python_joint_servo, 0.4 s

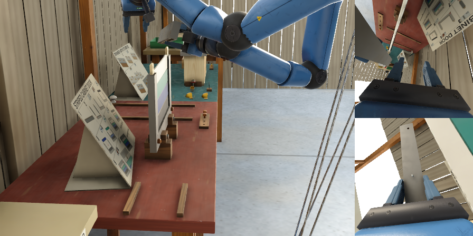R joints -23 -2 118 -81 -58 -9, 565 -213 413, 82 -56 10, 26 21 -94, 49. L joints -23 52 73 31 -92 -37, 676 -156 445, 23 -65 -73, 94 34 0, 50. Torso joints 703. Base. Camera 431 1147 555, 8 -95 -30, -100 -8 -1
right.servo_j([-0.403, -0.027, 2.054, -1.405, -1.020, -0.149])
right.gripper.move(0.049)
left.servo_j([-0.395, 0.911, 1.279, 0.535, -1.613, -0.642])
left.gripper.move(0.050)
torso.move(0.703)
base.move(0.000, 0.000, 0.000)

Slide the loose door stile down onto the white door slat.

right.servo_j([-0.423, -0.025, 2.016, -1.434, -1.176, -0.369])
right.gripper.move(0.040)
left.servo_j([-0.529, 1.022, 1.027, 0.594, -1.560, -0.813])
